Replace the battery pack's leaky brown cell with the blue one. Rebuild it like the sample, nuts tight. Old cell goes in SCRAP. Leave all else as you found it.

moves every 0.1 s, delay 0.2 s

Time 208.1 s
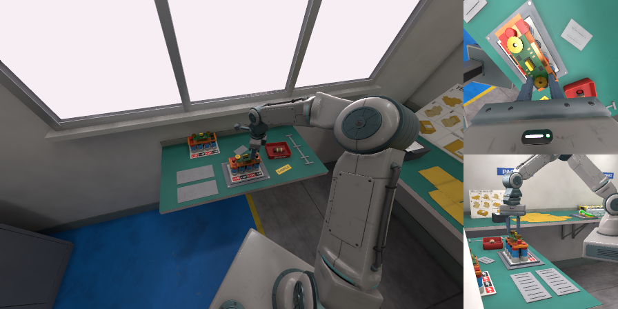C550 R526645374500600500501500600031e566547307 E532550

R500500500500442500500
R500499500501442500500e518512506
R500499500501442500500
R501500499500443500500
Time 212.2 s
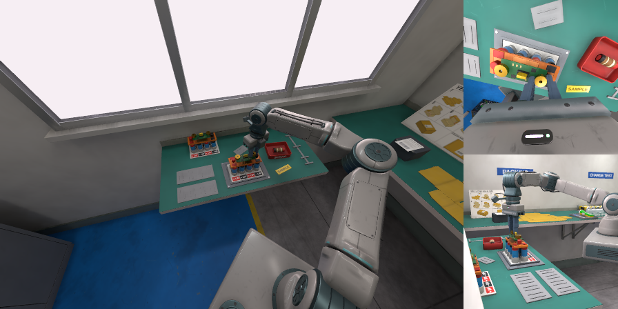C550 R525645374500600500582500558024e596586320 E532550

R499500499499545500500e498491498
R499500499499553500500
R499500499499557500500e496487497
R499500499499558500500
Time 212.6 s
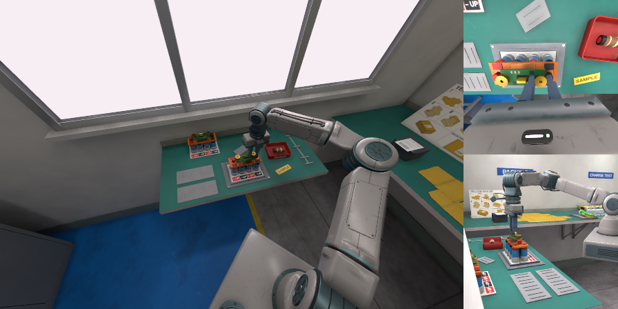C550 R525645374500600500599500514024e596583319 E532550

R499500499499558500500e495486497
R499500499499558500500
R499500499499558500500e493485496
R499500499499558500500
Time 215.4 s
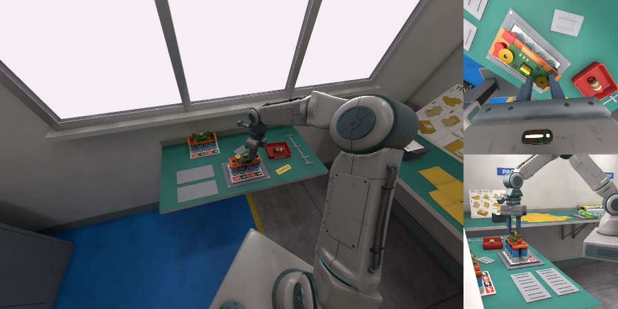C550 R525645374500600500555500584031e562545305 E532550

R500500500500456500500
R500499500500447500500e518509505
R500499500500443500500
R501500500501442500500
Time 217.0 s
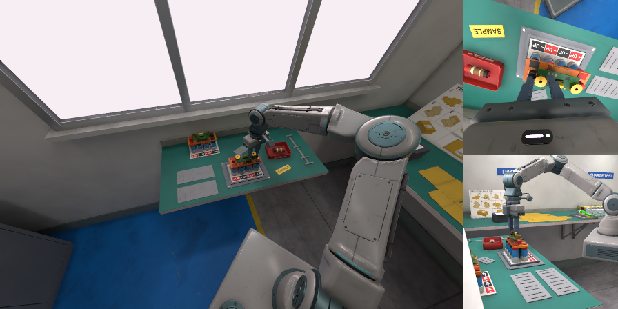C550 R525645374500600500430500428031e588565314 E532550

R500500500501443500500
R500500500501442500500
R500500500501442500500e508517505
R500500499501442500500
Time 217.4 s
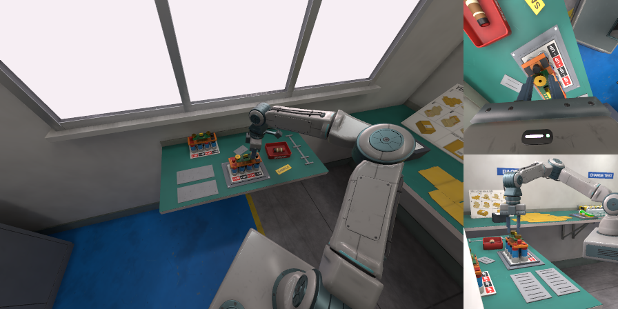C550 R525645374500600500506500400031e591572316 E532550

R501500500500442500500e507518505
R500499500501442500500
R500500500501442500500e506516504
R500500499501442500500
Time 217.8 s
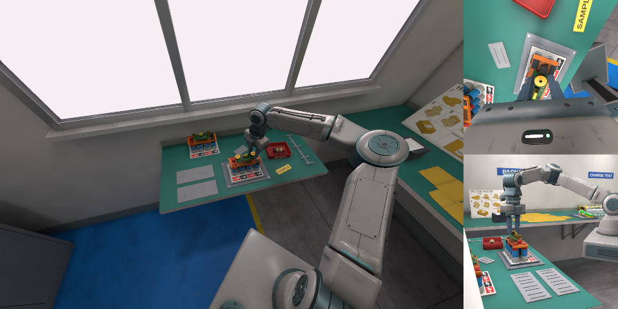C550 R525645374500600500578500437031e595579318 E532550

R500500499501443500500e504516504
R500500500501444500500
R500500500500451500500
R500500500500461500500e501509503
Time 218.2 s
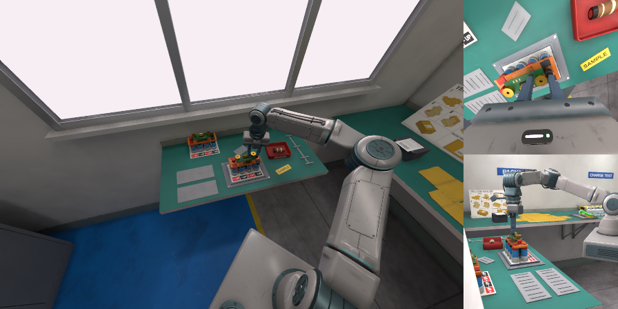C550 R525645374500600500599500514031e596585319 E532550

R499500500500477500500
R500500500
hold
R500500500501500500484
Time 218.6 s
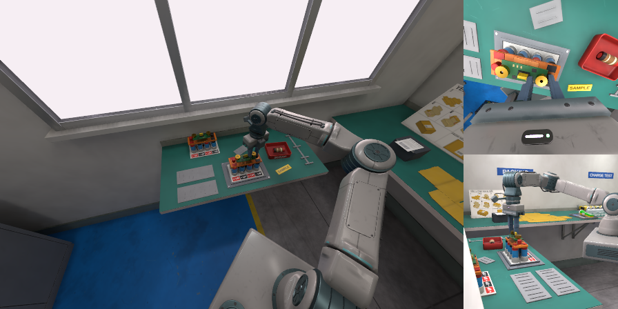C550 R525645374500600500582500557031e596587320 E532550

hold
hold
hold
hold
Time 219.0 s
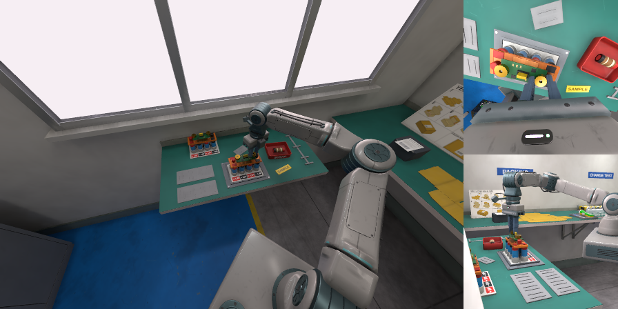C550 R525645374500600500582500558024e597587320 E532550

hold
R500500499499515500500
R500500499499531500500e499495499
R500500499499544500500
R499500499499552500500e498489497
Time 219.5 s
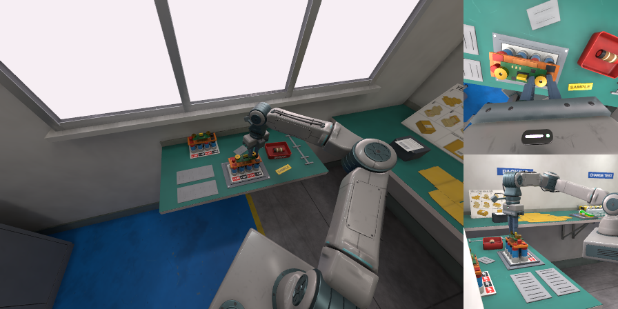C550 R526645374500600500592500539023e596586320 E532550

R499500499499557500490
R499500499499558501500e497487496
R499500499499558501500
R499500499499558501500e495487497
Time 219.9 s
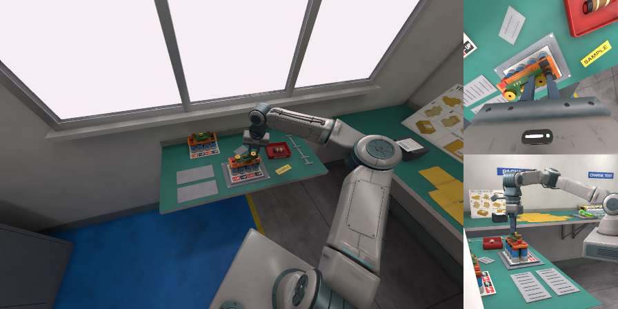C550 R526645374500600500593500464023e595580318 E532550

R499500499499558500500
R499500499499558500500e493485496
R499500499499558500500
R499500499499557501500e492485496
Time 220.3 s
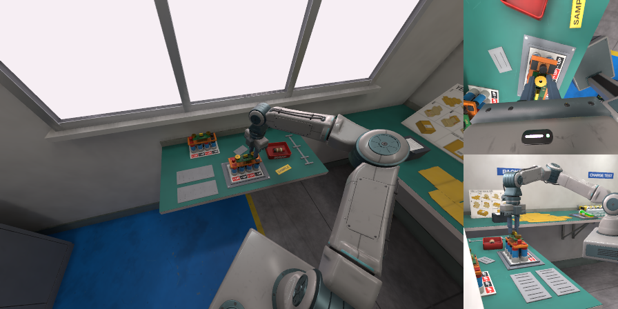C550 R526645374500600501536501407023e593574317 E532550

R499500499498557501500
R499500499498558501500e490485496
R499500499499558500500
R499500499499558500500e488484496
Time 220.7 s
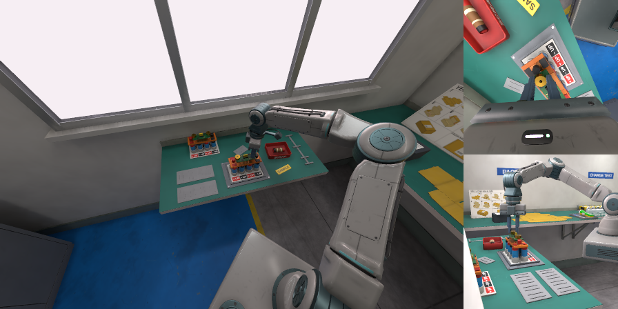C550 R526645374500600501456500410023e589567314 E532550

R499501499498558500500
R499501499498558501500
R499501499499558501500e486486495
R499501499499558501500
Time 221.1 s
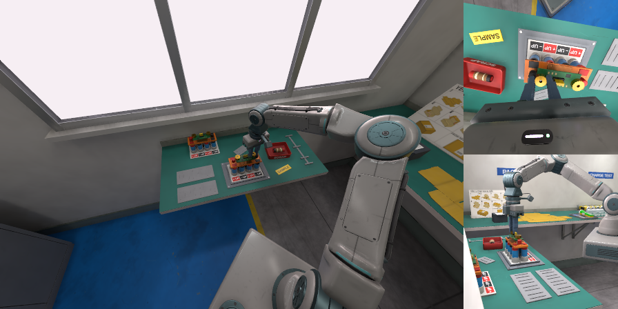C550 R526645374500600501404501472023e583560312 E532550

R499501499499558501500
R499501499499557501500e484487496
R499501499499557501500
R499501499499558501500e484489496
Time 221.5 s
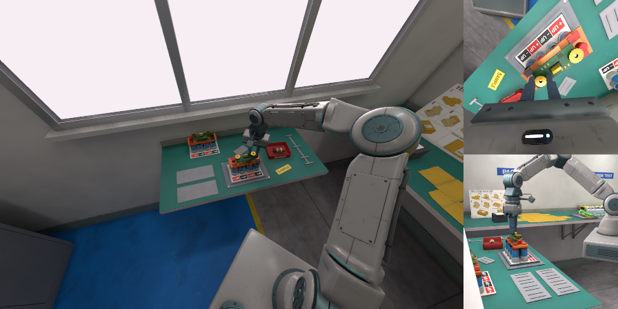C550 R526645374500600501414500552023e577553310 E532550

R499501499499558500500
R499501499499558500500
R499501499499558501500e483492496
R499501499499556501500
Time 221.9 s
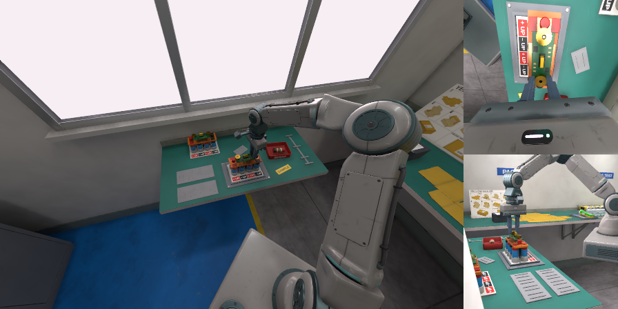C550 R525645374500600501480499598023e569548307 E532550

R499501499499549500500
R499501499499539500510
R499501499499523500508
R500501500
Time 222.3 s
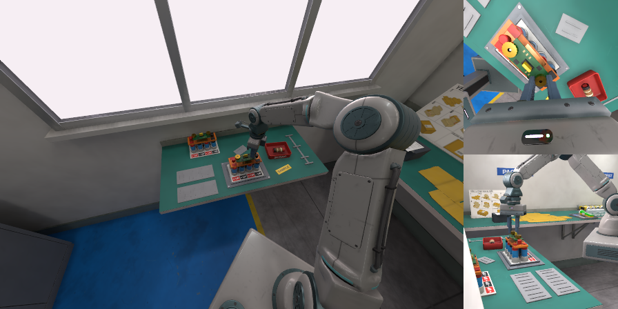C550 R525645374500600501548499588033e563545305 E532550

hold
R501500500500497500500e505502502
R500500500500485500500
R501500500500471500500
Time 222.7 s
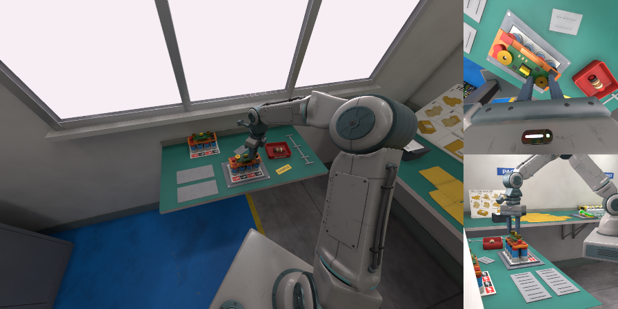C550 R525645374500600500554500584031e562545306 E532550

R500500500500458500500
R500499500500450500500e517508504
R500500500501446500500
R501500500501446501500
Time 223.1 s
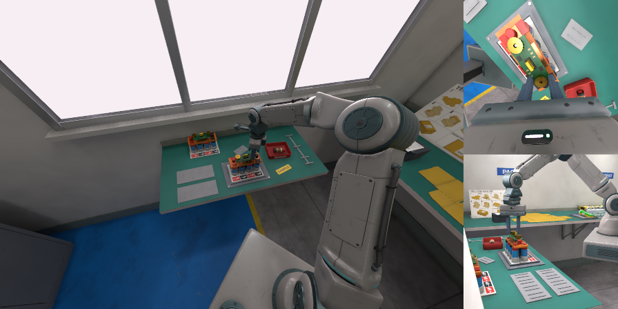C550 R525645374500600500502500600031e567547307 E532550

R499500499500446500500e518511505
R500499500500446500500
R500500500500446500500
R500500500501446500500e517514505
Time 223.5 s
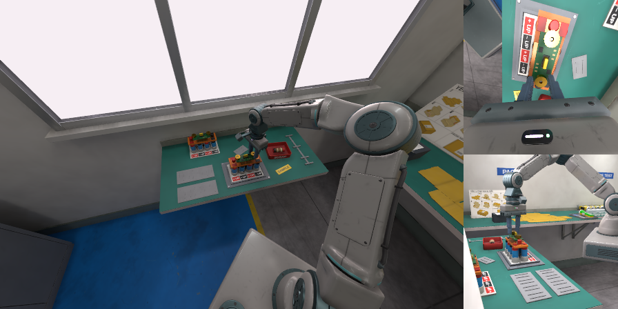C550 R525645374500600500431500573031e575552309 E532550

R500500500501445500500
R501500500500445500500
R500499500500446500500e515515506
R499500500501446500500
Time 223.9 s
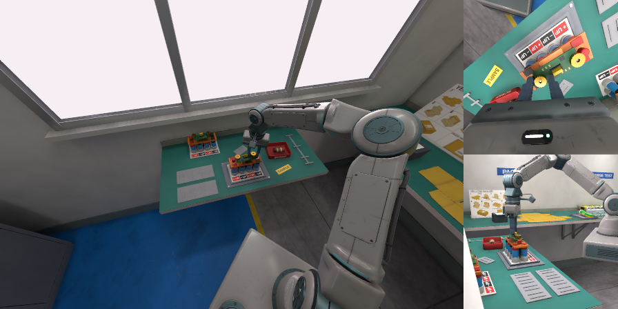C550 R525645374500600500400500503031e581557311 E532550

R500500500501446500500e514516506
R500500499501446500500
R500500500500446500500e512517505
R500500500500445500500
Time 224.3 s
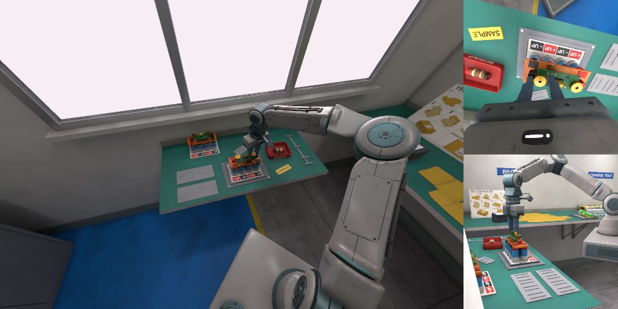C550 R525645374500600500426500432031e587564314 E532550

R500500500501445500500e510518506
R500500499501446500500
R500500499501446500500e508516505
R500500500501446500500
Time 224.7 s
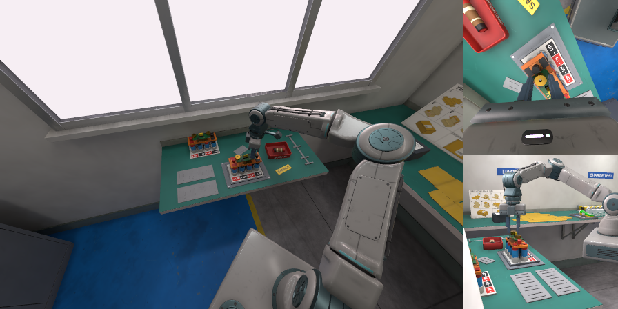C550 R525645374500600500496500400031e591571316 E532550

R501500500501445500500e507517505
R501499500501445500500
R500500500501446500500e505516505
R500500500501447500500
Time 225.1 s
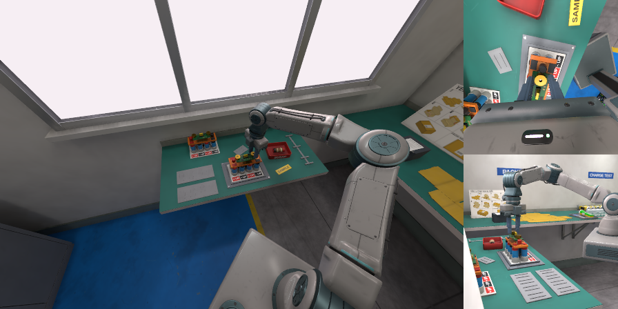C550 R525645374500600500567500426031e594577317 E532550

R500500500501453500500e504514504
R500500500500462500500
R499500500500477500500
hold
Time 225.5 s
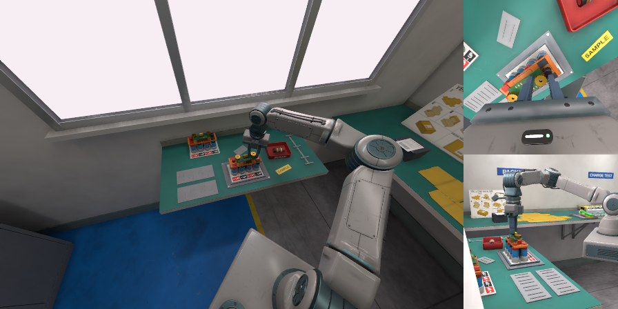C550 R525645374500600500599500484031e596583319 E532550

hold
R500500499500500500484
hold
R500500500
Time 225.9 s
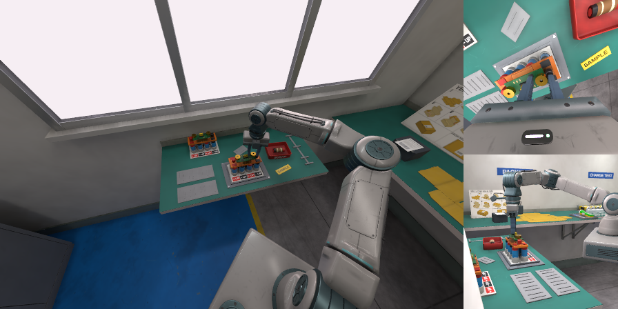C550 R525645374500600500600500492026e596583319 E532550

hold
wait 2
R500500500500515500500
R500500500500531500500e499494498
R500500500500543500500
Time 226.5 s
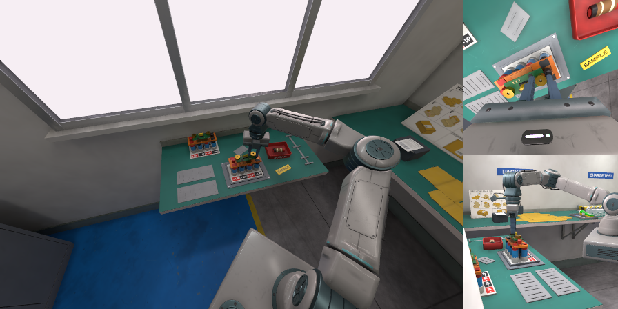C550 R525645374500600500600500490024e595582319 E532550

R500500500499550500500
R500500500499554500500e495486496
R500500499499554500500
R500500499499554500500e495486496
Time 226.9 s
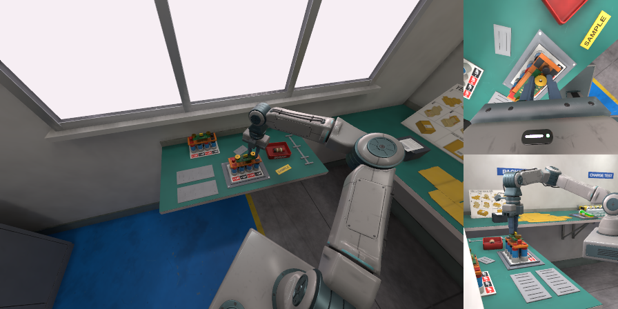C550 R525645374500600500574500433024e594577318 E532550

R500500499499555500500
R500500499499555500500e492485496
R500500499498555500500
R500500499498554500500e491486496
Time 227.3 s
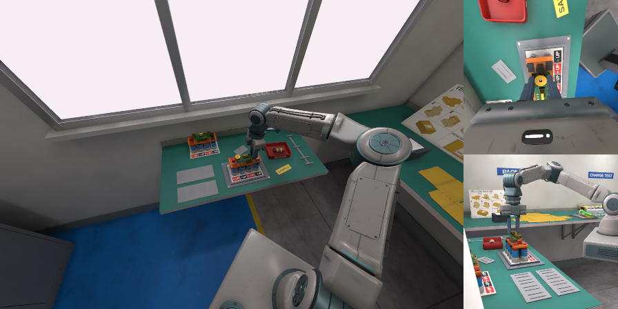C550 R525645374500600501505501400024e591571316 E532550

R500500499498554500500
R500500498498555500500
R500500498499555501500e490485495
R500500498499555501500
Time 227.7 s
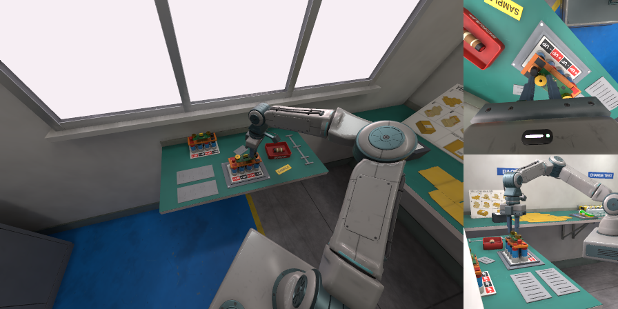C550 R525645374500600501434501425024e586564314 E532550

R500500498499552501500
R500500498499540500500e490491497
R499500498499527500500
R499500499499520501500
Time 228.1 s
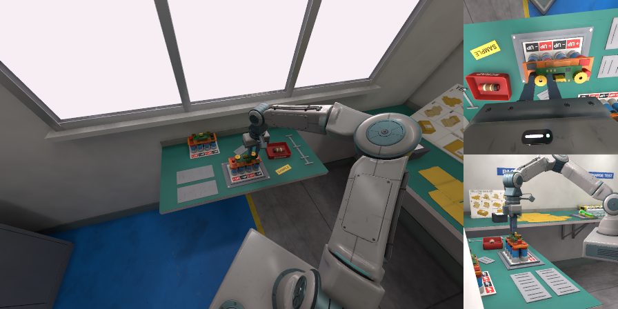C550 R526645374500600501401501490024e582558311 E532550

R499500499499519501500
R499500499499519501500
R499500499499518500500
R500500500500499500500
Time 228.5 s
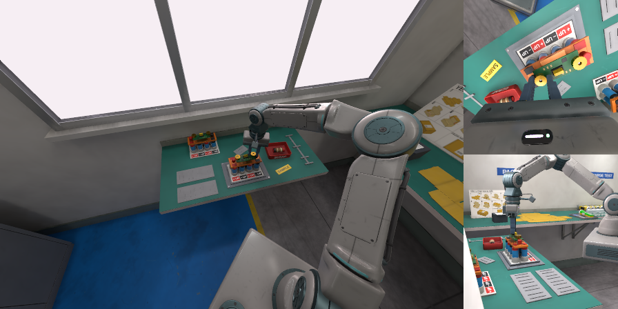C550 R526645374500600501402500519024e580556311 E532550

hold
hold
hold
hold
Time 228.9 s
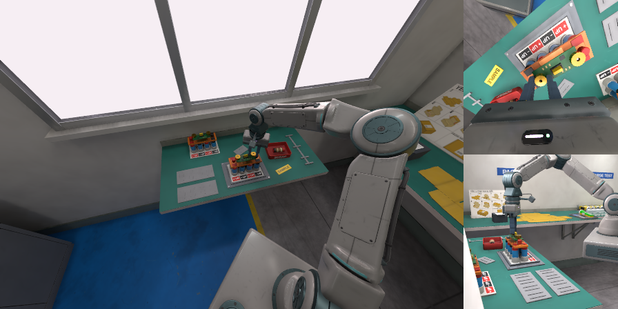C550 R526645374500600500403500523024e579556311 E532550

R500500500500508500500
R500500500500518500500
R500500500500524500500e495495498
R500500500500523500500
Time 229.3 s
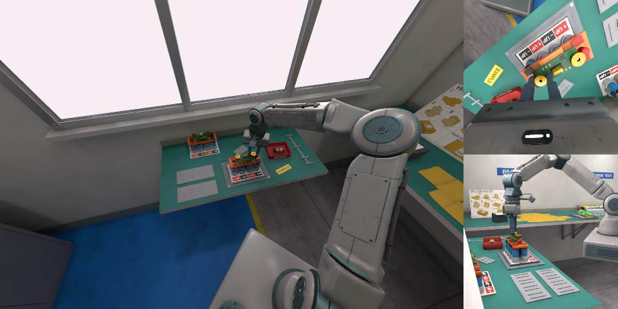C550 R526645374500600500404500529024e578555310 E532550

R500500500500515500500
hold
hold
hold
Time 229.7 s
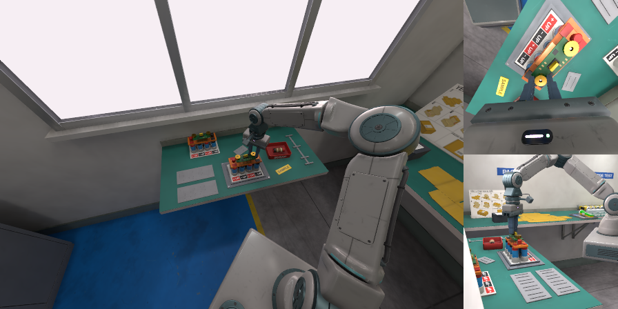C550 R526645374501600500415500552024e577554310 E532550

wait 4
R500500500500515500500
R500500500500530500500
R500500500500541500500e489492496
R500500500500546501500
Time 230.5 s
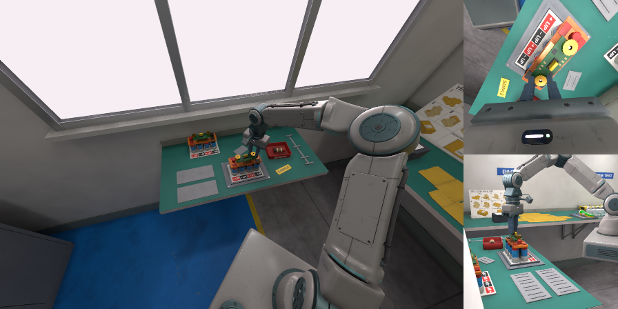C550 R526645374501600500423500564024e575552309 E532550

R500500500500550501500
R500500500500484500500e504503502
R500500500500464499500
hold
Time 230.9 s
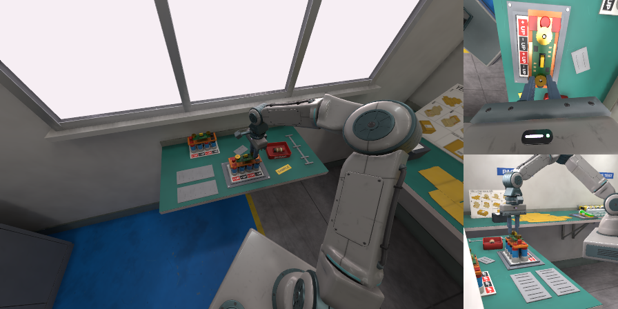C550 R526645374500600500471500596023e572550308 E532550

hold
hold
R500500500500508500500
R500500500500518500500
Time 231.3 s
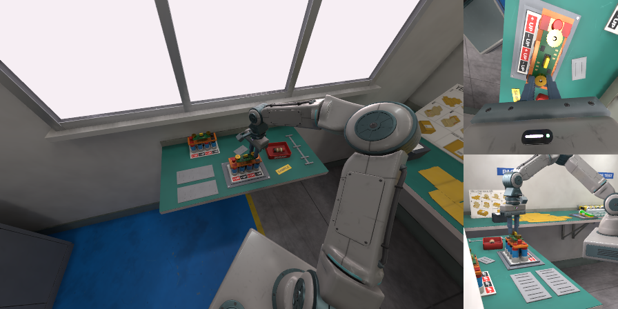C550 R526645374501600500441500581023e573551309 E532550

R500500500500524500500
R500500500500523500500
R500500500500515500500e498498499
R500500500500507500500
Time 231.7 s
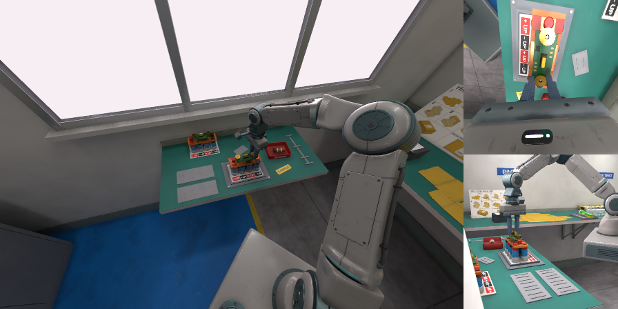C550 R526645374501600500462500592023e570549308 E532550

hold
hold
R500500500500501500510
R500500500500501500508
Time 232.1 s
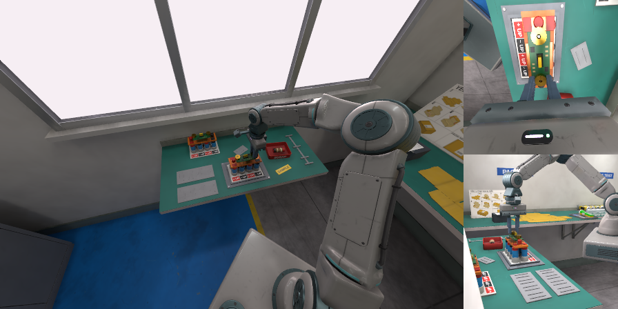C550 R526645374501600500470500595023e571549308 E532550

hold
hold
R501500500
hold
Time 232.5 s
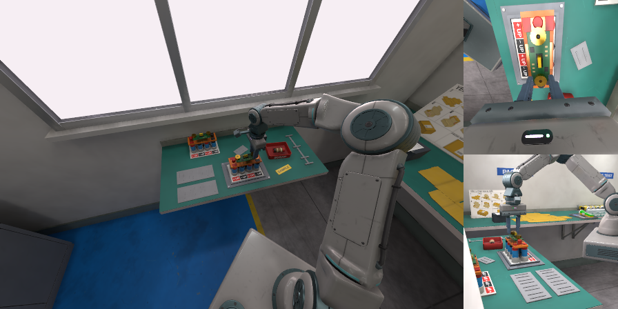C550 R526645374501600500471500596031e570549308 E532550

hold
hold
R500490500
R500480500
R500470500
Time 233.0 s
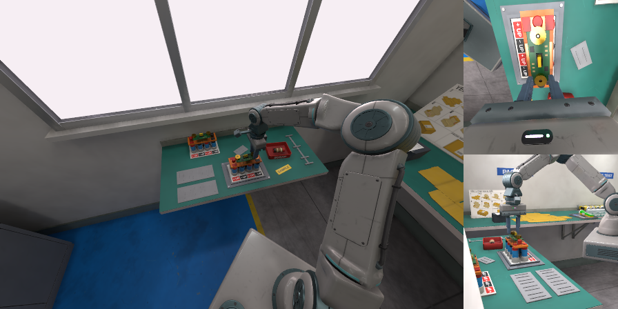C550 R526644374501600500471500596031e570549307 E532550

R500467500
R500460501
R500458500500499500511e499490488
R500466500e500493491
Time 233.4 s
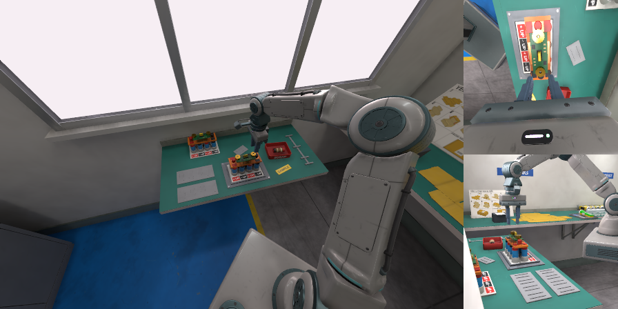C550 R526630374501600500471500596031e569544303 E532550

R500479500500500500500e500496495
R500491500
hold
hold
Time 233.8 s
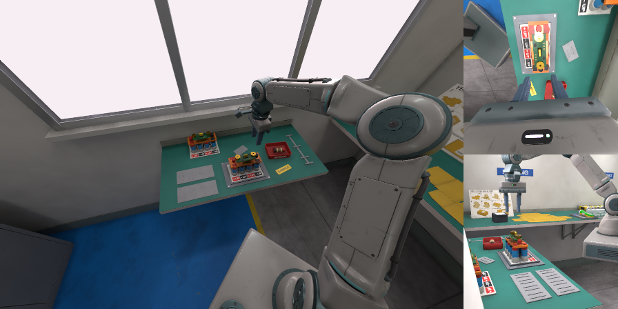C550 R526620374501600500471500596042e569542300 E532550

hold
hold
hold
hold
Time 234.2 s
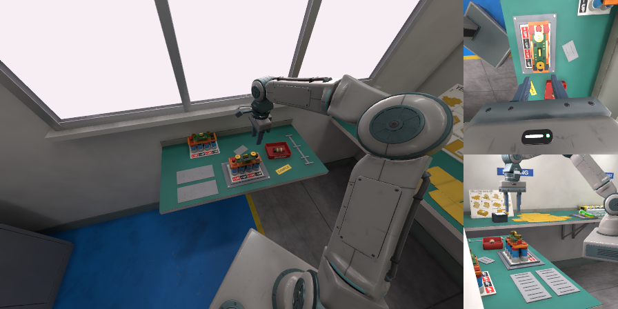C550 R526620374501600500471500596042e569542300 E532550

hold
hold
hold
hold
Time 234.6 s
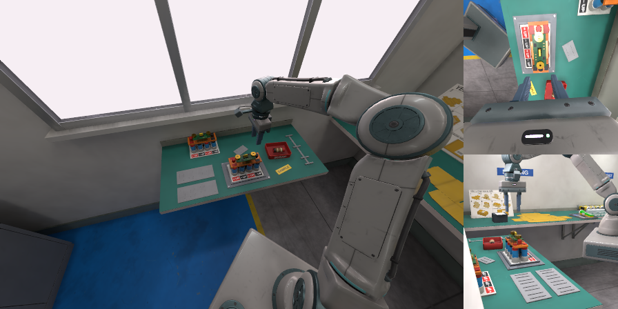C550 R526620374501600500471500596042e569542300 E532550

done
